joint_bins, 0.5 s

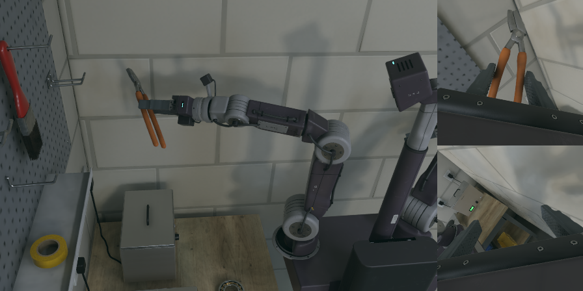R joints 55 20 93 46 104 80, 353 -284 397, 30 80 -53, 73 -54 -41, 110. L joints 72 -14 99 28 18 110, 241 617 631, 44 88 -20, 62 -45 -64, 54. Torso joints 777. Camera -800 579 1279, 79 -12 -60, -12 -99 4

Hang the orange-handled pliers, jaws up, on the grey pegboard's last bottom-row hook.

128 128 128 128 128 128 255 136 136 116 127 58 185 102 128
